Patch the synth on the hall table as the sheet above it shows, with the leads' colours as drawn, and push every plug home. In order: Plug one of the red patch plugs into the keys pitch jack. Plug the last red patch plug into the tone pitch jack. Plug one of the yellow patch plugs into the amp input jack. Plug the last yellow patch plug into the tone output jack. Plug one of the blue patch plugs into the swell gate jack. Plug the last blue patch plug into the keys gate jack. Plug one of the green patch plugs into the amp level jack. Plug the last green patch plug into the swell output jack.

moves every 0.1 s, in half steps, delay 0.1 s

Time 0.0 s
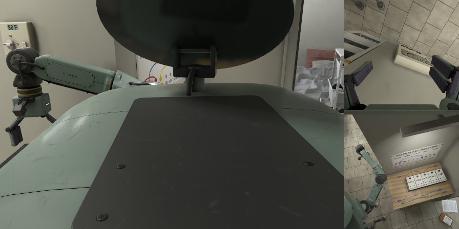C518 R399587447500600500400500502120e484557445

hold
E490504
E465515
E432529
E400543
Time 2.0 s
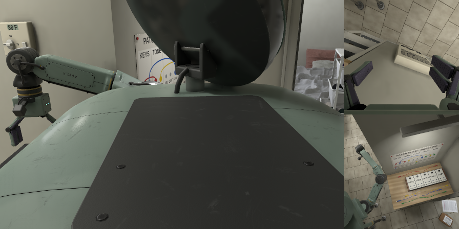C518 R399587447500600500400500502120e484557445

E550500
hold
hold
hold
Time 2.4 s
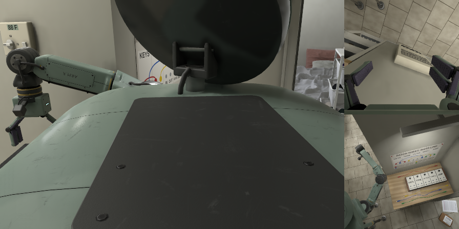C518 R399587447500600500400500502120e484557445

hold
hold
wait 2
R500492500e500492500
R500478500e500478500
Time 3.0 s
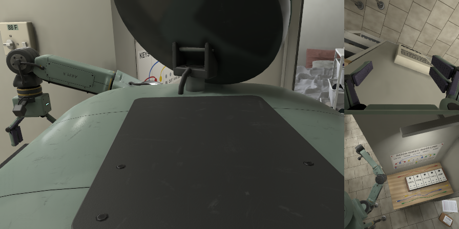C518 R399587447500600500400500502120e484557445

R500462500e500462500
R500450500e499454498
R500444500e498450497
R500448500e498452497
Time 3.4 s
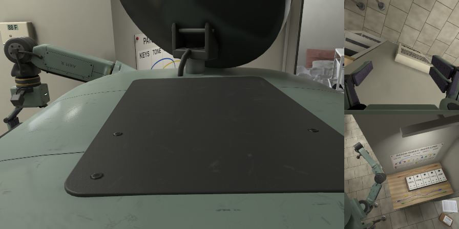C518 R399579448500600500400500502120e484551445

R500456500e500456500
R500458500e500458500
R500458500e500458500
R500460500e500458500
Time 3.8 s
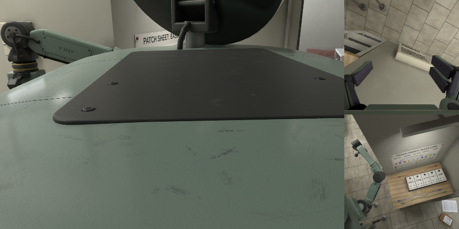C518 R399569448500600500400500502120e483541445

R500466500e502462503
R500478500e504468505
R500490500
hold
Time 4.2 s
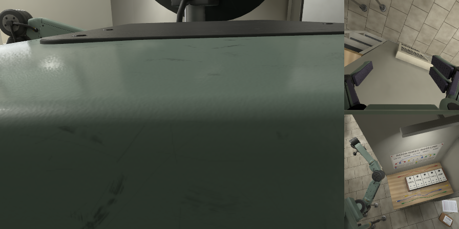C518 R399563447500600500400500502120e484533445

hold
hold
hold
hold
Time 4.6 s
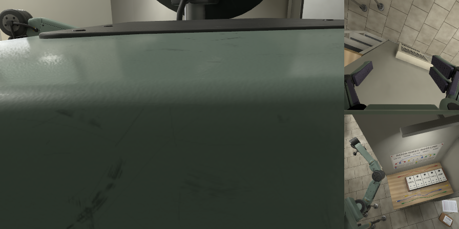C518 R399563447500600500400500502120e484533445

B500497502
B500493504
B500489507
B500486509
B500482512
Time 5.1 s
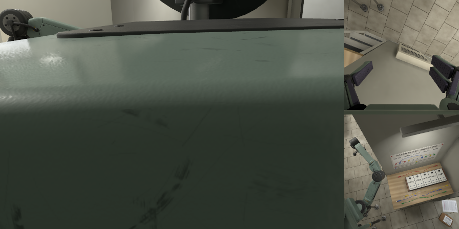C518 R400563446500600500400500501120e485533445

B500478514
B501474517
B501471519
B501468521
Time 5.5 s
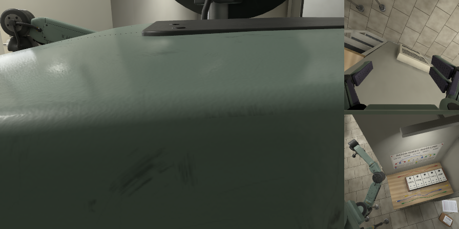C518 R403563442500600500400500497120e488533444

B501466522
B501462524
B501461525
B501458527
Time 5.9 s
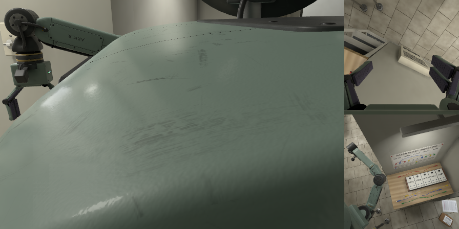C518 R410563436500600500400500490120e494533443

B501457528
B501456529
B501454530
B501454530
